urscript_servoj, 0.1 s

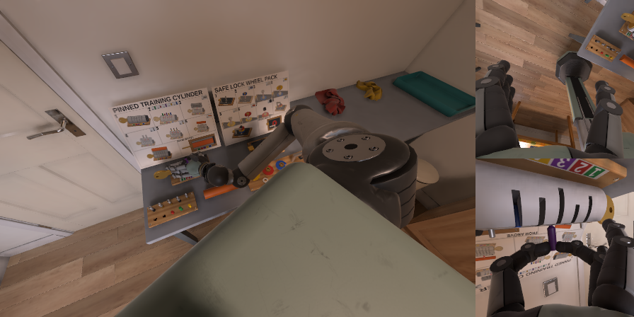R joints 53 47 -113 117 55 -51 -39, 560 -132 97, 89 17 -41, -18 98 2, 6, tips 0 -15 129, 23 77 145, 0 9 130, -23 78 145. L joints 160 43 -142 110 -80 44 -131, 454 321 430, 0 0 -100, 0 -100 0, 126, tips 0 76 145, 23 -74 147, 0 -74 147, -23 -74 147. Torso joints 776. Base. Head -41 56. Camera 108 -47 691, 42 -37 -83, -66 -75 0
servoj([0.9261, 0.8151, -1.9655, 2.0364, 0.9515, -0.8931, -0.6801]) # right
rq_move(243) # right
set_thumb([0.000, -0.015, 0.129]) # right
set_index([0.023, 0.077, 0.145]) # right
set_middle([0.000, 0.009, 0.130]) # right
set_ring([-0.023, 0.078, 0.145]) # right
servoj([2.7884, 0.7439, -2.4722, 1.9275, -1.3968, 0.7605, -2.2868]) # left
rq_move(0) # left
set_thumb([0.000, 0.076, 0.145]) # left
set_index([0.023, -0.074, 0.147]) # left
set_middle([0.000, -0.074, 0.147]) # left
set_ring([-0.023, -0.074, 0.147]) # left
set_torso([0.776])
set_base([0.000, 0.000, 0.0000])
set_head([-0.7222, 0.9718])

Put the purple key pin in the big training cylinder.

servoj([0.9169, 0.8087, -1.9667, 2.0205, 0.9535, -0.8837, -0.6761]) # right
rq_move(255) # right
set_thumb([0.000, -0.009, 0.126]) # right
set_index([0.023, 0.078, 0.145]) # right
set_middle([0.000, 0.000, 0.126]) # right
